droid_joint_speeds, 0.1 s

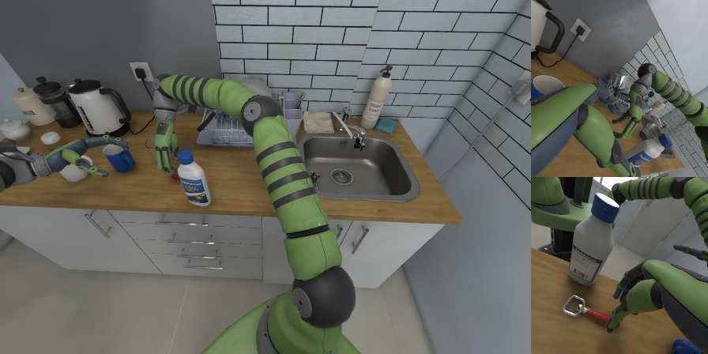R joints 14 52 32 57 -10 96 -108, 675 -215 937, -3 -2 -100, -57 82 0, 39, tips 15 14 147, 23 68 144, 6 68 144. L joints -8 56 -3 60 -116 -77 151, 687 -59 1045, -67 -71 -24, -73 69 0, 104, tips 15 19 143, 23 -100 144, 6 -100 144. Torso joints 369. Camera 34 -54 1483, 51 -46 -73, -67 -74 0

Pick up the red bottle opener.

[0.03, 0.05, -0.01, 0.08, -0.03, -0.09, -0.07, 0.66, 0.000, 0.000, 0.000, 0.000, 0.000, 0.000, 0.000, 0.000, 0.000, 0.00, 0.00, 0.00, 0.00, 0.00, 0.00, 0.00, 0.12, 0.000, 0.000, 0.000, 0.000, 0.000, 0.000, 0.000, 0.000, 0.000, 0.000]
